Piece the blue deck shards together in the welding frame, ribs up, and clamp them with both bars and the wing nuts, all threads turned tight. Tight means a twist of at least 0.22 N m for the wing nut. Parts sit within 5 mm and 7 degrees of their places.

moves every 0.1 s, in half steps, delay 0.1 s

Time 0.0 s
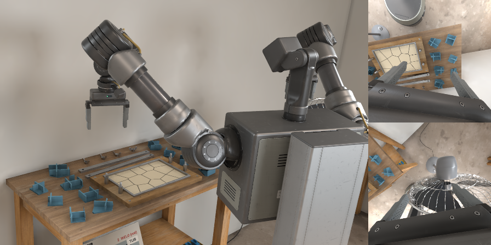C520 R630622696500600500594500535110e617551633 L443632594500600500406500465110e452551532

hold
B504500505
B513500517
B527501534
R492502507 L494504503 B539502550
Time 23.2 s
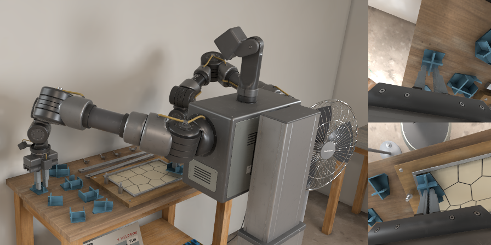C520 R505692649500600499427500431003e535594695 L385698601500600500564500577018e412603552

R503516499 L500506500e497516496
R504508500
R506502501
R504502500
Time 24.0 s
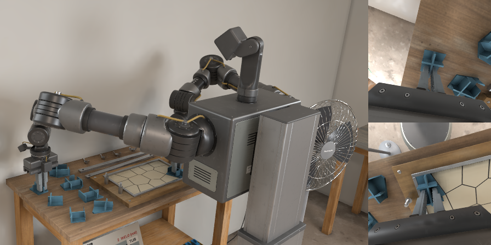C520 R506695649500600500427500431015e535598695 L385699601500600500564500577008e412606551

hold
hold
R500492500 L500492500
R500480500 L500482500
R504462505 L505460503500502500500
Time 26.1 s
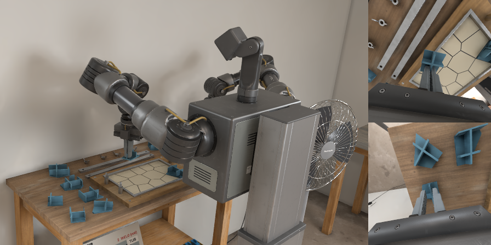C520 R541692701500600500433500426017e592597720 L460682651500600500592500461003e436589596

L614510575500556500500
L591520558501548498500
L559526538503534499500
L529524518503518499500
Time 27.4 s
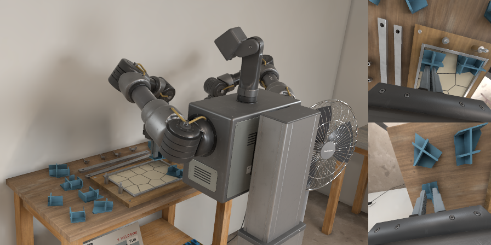C520 R541693701500600500433500426017e592597720 L482687665500600500569500428003e456592615

R500532500 L499526502
R500532500 L499532502
R500522500 L500530500
L500522500
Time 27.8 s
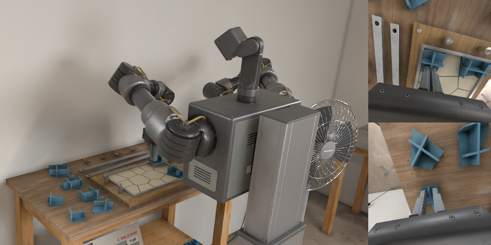C520 R541699701500600500433500426017e591601721 L482692666500600500569500428003e456595616

L499512502
L500504504
R500500500 L500502504
R500500500500500500483 L501502503499500502514
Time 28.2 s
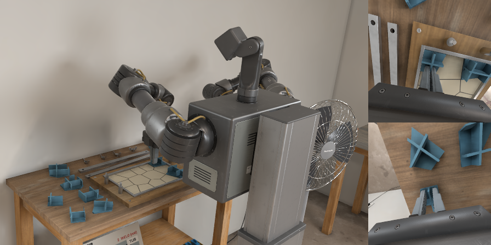C520 R541699701500600500433500426017e591602721 L482695666500600500569500428003e456598616

hold
hold
hold
L500498500
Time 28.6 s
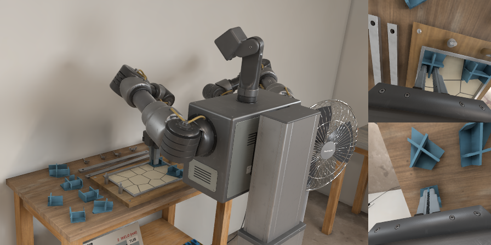C520 R541699701500600500433500426003e591602721 L482695666500600500569500428017e457598617

R501490498 L500486500
R499474497e500476496 L498474499
R493444492500494500500 L491466492
R485420478500486500500 L480468482500502500500
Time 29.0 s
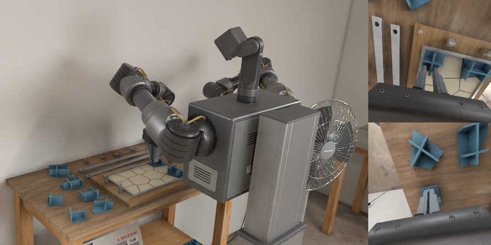C520 R541697701500600500433500426003e591600720 L481693667499600500569500428017e457596616

R462420449500470500500 L450478463501504498500
R440438418500456500500 L418490442501506498500
R422466394501444498500e381460467 L390500422
R412486384501440498500e362472457 L381502415498506499500
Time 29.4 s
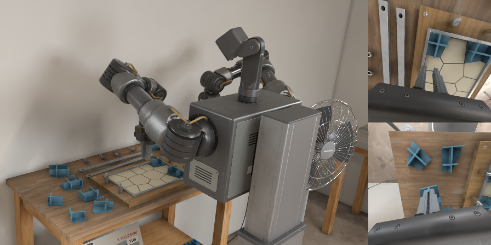C520 R533683690499600500451500413003e584590717 L471688658500600500567500426017e449592609

R410498378498440499500e355484444 L377500413500506500500
R411500377497440501500 L379498414500508500500
R413500378499440502500 L379498414500506500500
R413500378499440502500 L382500413498506499500e443488406
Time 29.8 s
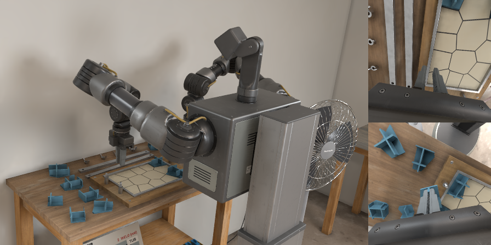C520 R516682667500600500489500401003e557586707 L447688642500600501564500423017e432590592

R411500377500438500500 L377500413500506500500e446496403
R410500378500438500500 L379500414499506502500e448510400
R412500379500440500500 L388506418499506502500e453526407
R414500380499440502500 L402512429500506500500e463530422
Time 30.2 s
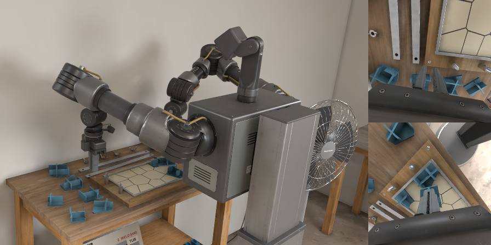C520 R501682646501600500525500403003e533586690 L426688627500600500561500421017e421590572

R419506388499442502500 L432518453e476530450
R428516400499446502500 L462520474
R448524429499460502500 L487514490
R470526460499474502500 L497506498499500502500
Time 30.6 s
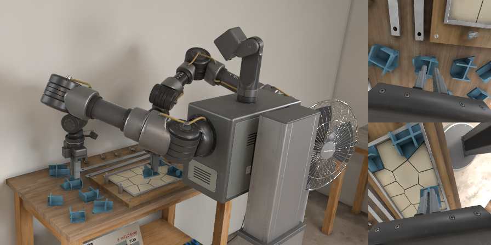C520 R483684622501600500563500423003e518587668 L411692616501600500559500419017e415595561

R489518487
hold
R502502501500500500500
R500500500
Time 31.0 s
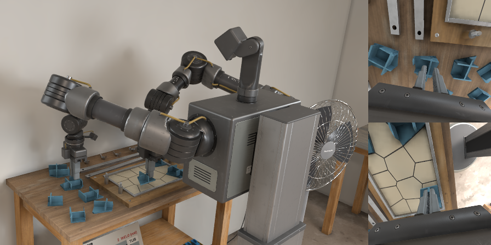C520 R481687618500600500569500428003e514590662 L411692616500600500559500419017e415596561

hold
hold
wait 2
R502500501 L500502500
R502502501 L498504499
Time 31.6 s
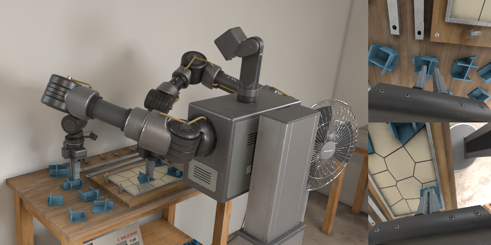C520 R481687618500600500569500428003e514590662 L411692616500600500559500419017e415596561

R503508502 L498514499
R502516501 L500524500
R502526501 L500532500
R500532500499498502500 L500530500
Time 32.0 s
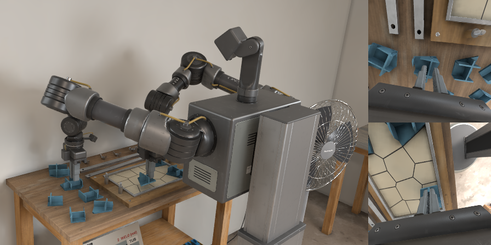C520 R481689619500600500569500428003e514591662 L411695616500600500559500419017e415597561

R501528498 L500520500
R501522498 L502510501
R504512497
R504506497
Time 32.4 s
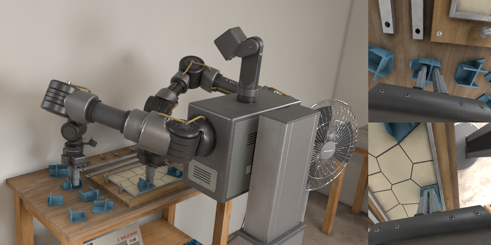C520 R481694618500600500570500428003e513595662 L411699616500600500559500419017e415600562

L501500498
R501500498500500500514 L501500498500500500483
hold
L500500500
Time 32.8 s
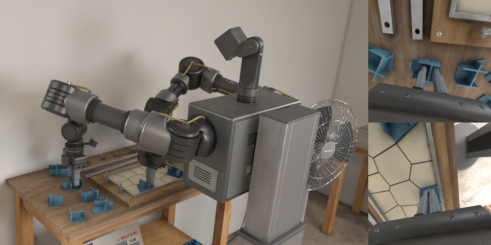C520 R481695618499600500570500428005e512596662 L411699616500600500559500419017e415600562

R502500501
R502498501 L500498500
R500488500 L500488500
R501474503500502500500 L502474501
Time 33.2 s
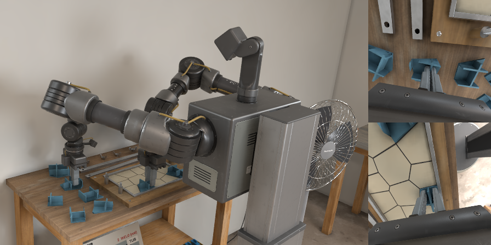C520 R482695618500600500570500428017e512596662 L411699616500600500559500419003e415600562

R512454511500506500500 L505444503500494500500
R529442526500510500500 L512422507500482500500
R558452551500518500500e544458561 L535418520500452500500
R585474578500524500500e558470585 L563438531498420499500
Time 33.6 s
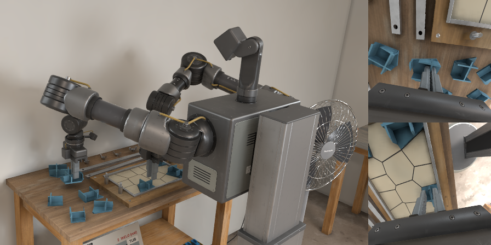C520 R484687620499600500567500426017e515590665 L412690616500600500563500422003e415595561

R604492597500530500500e572484605 L588464547497394501500
R608500602499530497500e579494604 L600486554497382501500
R611502604499532497500e591496604 L607500558500376500500
R612500602501532498500 L608502556500374500500
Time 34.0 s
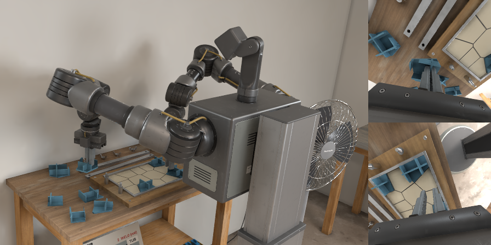C520 R501684636499600500553500415017e528586684 L426682624500600500596500474003e418592568

R612500599501532498500 L608500554500374500500e537500578
R608500597500530500500 L607498555500378500500e546488581
R609500600500530500500 L607498555500378500500e555478581
R611500601501530498500 L607500555500376500500e559480579
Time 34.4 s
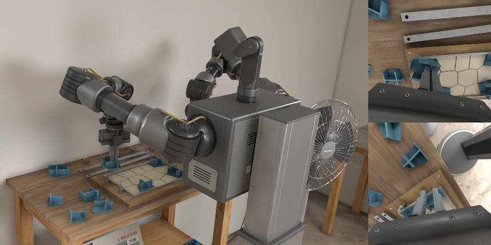C520 R520684653500600500536500407017e549585703 L444682633500600500589500545003e425593582

R611510601501532498500 L608500556500372500500e565484580
R606522596499530497500 L608498556500372500500e570494580
R588536579501526498500 L608498556500374500500e572496575
R565546560501520498500 L607502555500376500500e573508573
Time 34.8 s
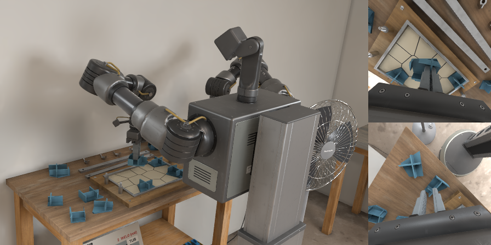C520 R543686675499600500514500401017e579589716 L468682646500600500518500598003e437590598

R536538534501512498500 L594514548500384500500e571512565
R514518515500506500500 L577526539501396498500e561522555
L546528524501430498500e537518532
L524520511501462498500e516516516
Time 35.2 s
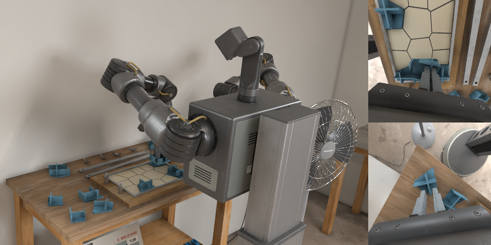C520 R552693684500600499504499400017e592596720 L486684656500600500444500583003e451592611

L505510503e503508504
Le501506503
hold
hold
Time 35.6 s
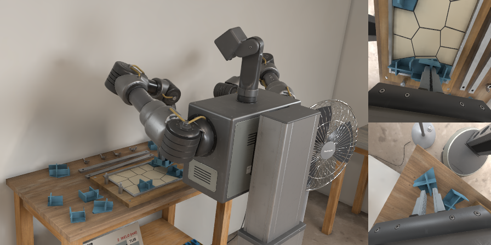C520 R552692683500600500504500400017e592595720 L489687657500600500431500572003e453594613

hold
R498502499
R498506499 L498500499501498503500
R498516499 L499508502
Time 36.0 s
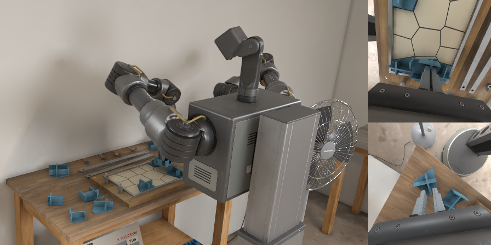C520 R552693683500600500504500400017e592595720 L489687657500600500431500572003e453594613

R500524500 L499516502
R500530500 L500526500
R500530500 L500532500
R500522500 L500530500
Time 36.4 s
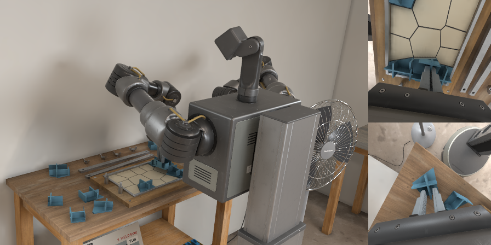C520 R552697684500600500504500400017e591599720 L489691657499600500430499572003e454596614

R500512500 L500522500
L503510504
L503504506
L503502506
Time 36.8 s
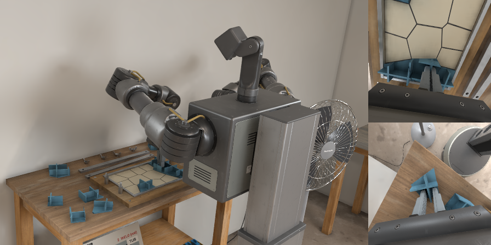C520 R552700684500600500504500400017e590602721 L489695658499600500430499572003e454600615

R500500500500500500483 L501502503500500500514
hold
hold
hold
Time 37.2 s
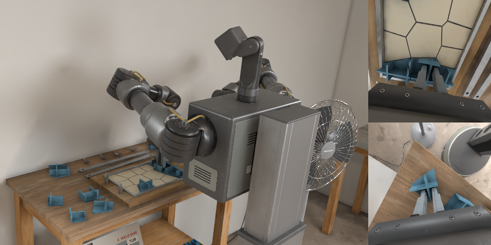C520 R552700684500600500504500400007e590602721 L489695659499600500430499572017e455600616

L501500498
hold
R500498500 L501498498
R500488500 L500488500
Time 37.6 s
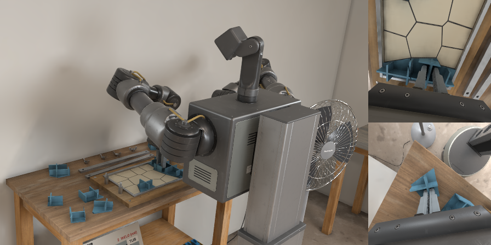C520 R552700684500600500504500400003e590602721 L489695659499600500430499572017e454600616

R499472497 L498474499
R491444491500496500500 L488452489500504500500
R480420482500490500500e485428482 L471440474500508500500
R453420457501480498500e438420472 L440450448500512500500
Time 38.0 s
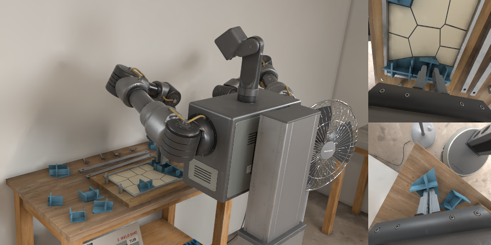C520 R551693683499600500506500400003e591598720 L488689658499600500432499573017e454597614

R425438430501472498500e393434465 L411474425501516498500
R399466411501464498500e351456451 L391494409499518497500
R387486402500462500500 L382500404498520499500
R387498400500460500500 L385500403498520499500e415488390
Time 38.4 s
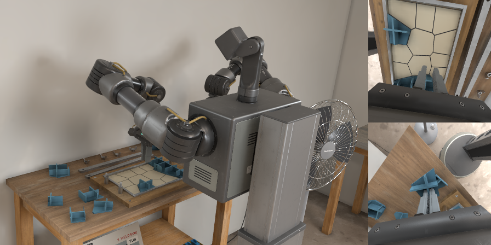C520 R539682672500600500522500402003e573585713 L474684646500600501438499579017e439591601

R392500398499460502500 L389498403500520500500e426488387
R392498398499460502500 L389498403500518500500e431490378
R390500397499460502500 L387500400499520502500
R392506403500462500500 L384500400500520500500
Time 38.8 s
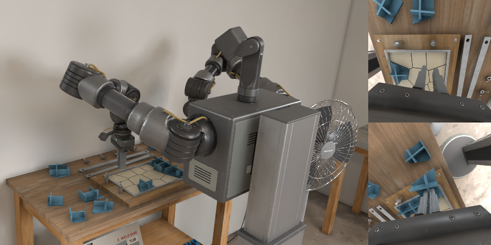C520 R515682650500600500550500413003e545584699 L450684625500600501451500587017e424589579

R400514412500464500500 L383500402500520500500
R426524436499472502500 L385500403500518500500e470500378
R456528459499482502500 L388500405499520502500e480502385
R483520486499492502500 L392504407499520502500e485512393
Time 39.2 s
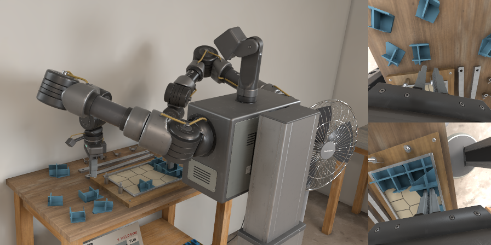C520 R498685634501600500567500426003e526587682 L427684605500600501462499593017e415590554

R497510498499496502500 L392514410499520502500e489520402
R499502502 L403534420500518500500
L425548437500514500500
L457540462499508502500
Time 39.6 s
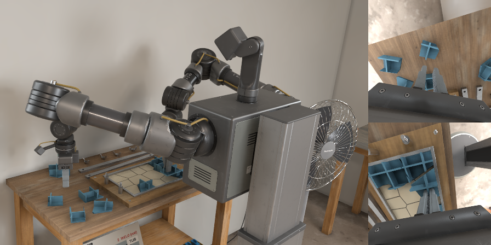C520 R497687633500600500569500428003e524589680 L407688589501600500475500597017e413593534

L481522485499504502500
L497504498
hold
L500500500
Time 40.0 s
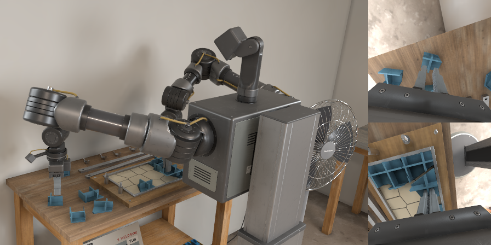C520 R497687634500600500569500428003e524589680 L403692585500600500477500597017e412597531

hold
hold
R502500501
R502502501 L500504500
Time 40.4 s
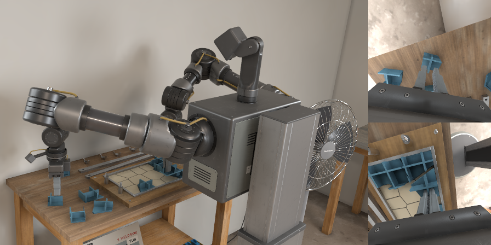C520 R496687633500600500569500428003e524589680 L403693585500600500477500597017e412597531

R502508501 L501514498
R500516500 L499526497
R500526500 L498530499e495526504
R500532500 L500530500e495530504
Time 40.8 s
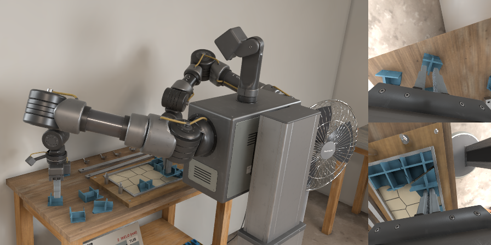C520 R497689634500600500569500428003e524590680 L403695585500600500477500597017e412598531

R503530499 L502520501e496526495
R504524500 L502512501e497520496
R506512501
R508504502
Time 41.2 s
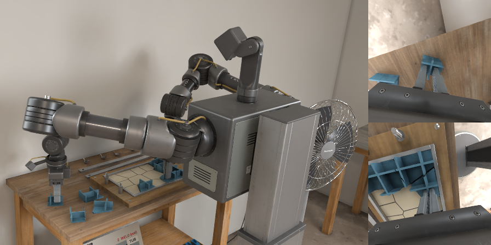C520 R497695634500600500569500428003e522595680 L403700585500600500477500597017e411603531

R506500501 L500498500
R503502502500500500514 L500498500500500500483
hold
hold
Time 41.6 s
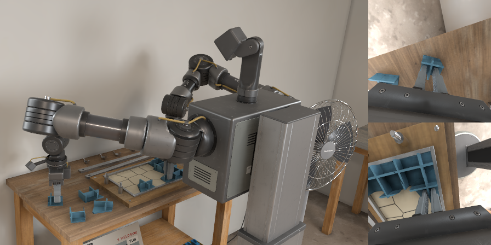C520 R498695634500600500569500428015e523595681 L403699585500600500477500597017e411603531

hold
R500498500 L502498501500502500500
R500488500e502482497 L504488505500506500500
R503474502 L512474511500514500500
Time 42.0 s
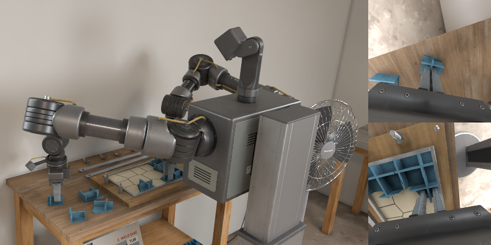C520 R498695634500600500569500428017e523596681 L403699585500600500478500597003e411603531

R515452511501498498500 L533444535500540500500
R528440527502498497500 L561422559500568500500
R555450556506496494500 L584418588499592502500
R584474584508494493500 L599438601499602502500
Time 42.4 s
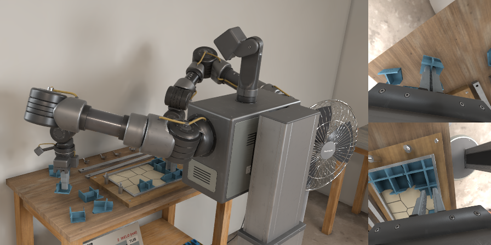C520 R501686637501600501570500429017e526588682 L411688593500600500509500600003e412598535

R602492601508494493500 L605466607500606500500e524458617
R607500608508494491500 L606486610501606498500
R608504609508494491500e592492573 L605498607501606498500
R608512606510494490500e589500566 L607500608501608498500
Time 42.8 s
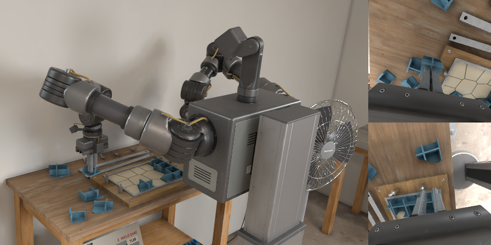C520 R520684656506600507573500432017e540584695 L430682614500600500572500570003e416589556

R593530591509494491500e571516554 L605500607500608500500
R575546574507494492500 L605500607500606500500
R546540544506496494500 L605500607501606498500
R522524522 L605502607501606498500
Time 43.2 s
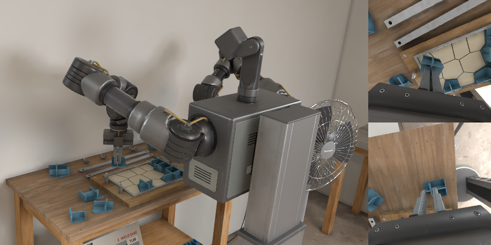C520 R537690673510599512576500435017e555586706 L451682634500600499600500505003e426587581

R504508505 L599504601503604499500e592492606
L592512593503600499500e593496596
L566522569502578501500
L543528545500554500500
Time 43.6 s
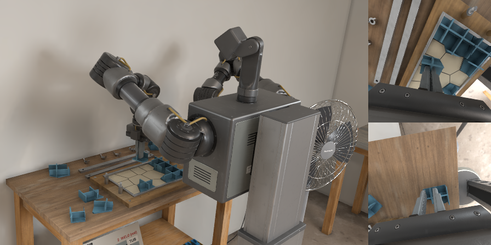C520 R538692674511599513576500435017e556589708 L469684653500600500581500441003e443585602

L519522520501528498500
hold
L498502499
hold
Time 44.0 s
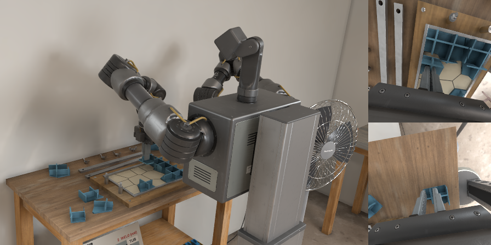C520 R538692674511598513576500435017e556589708 L473687657500600500569500428003e449588608

hold
hold
hold
hold
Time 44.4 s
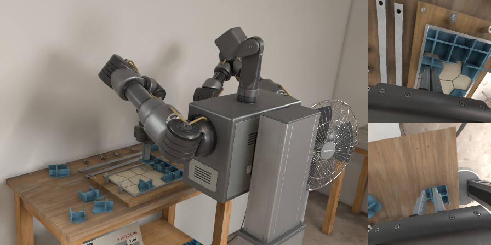C520 R538692674511599513576500435017e556589708 L473687658500600500569500428003e449588608

R501504498 L498500499499500502500
R503514499 L500508500
R502526501 L499516502
R499530502 L500526500
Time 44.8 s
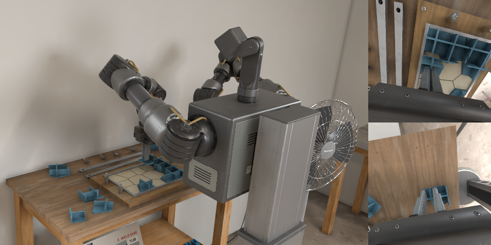C520 R539694674511598513576500435017e555590708 L473688657500600499569500428003e450588609

R500530500 L500532500
R500520500 L501530498
R501512498 L500522500502500501500
L502512505
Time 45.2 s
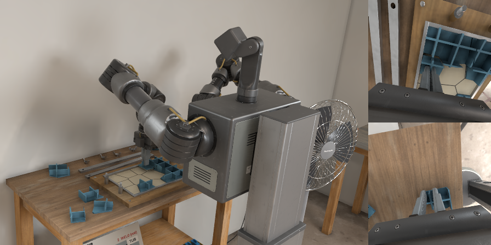C520 R538699674511598513576500435017e554596709 L473694658500600499569500428003e450592610

L505506507
L503502506
R500500500500500500483 L501502503500500500514
hold
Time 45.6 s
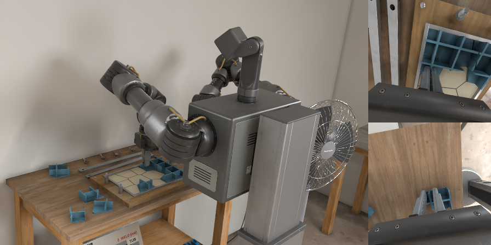C520 R538699674511598513576500435017e554596709 L474695659499600500569500428003e450594611

hold
hold
hold
hold
R500498500 L503496499
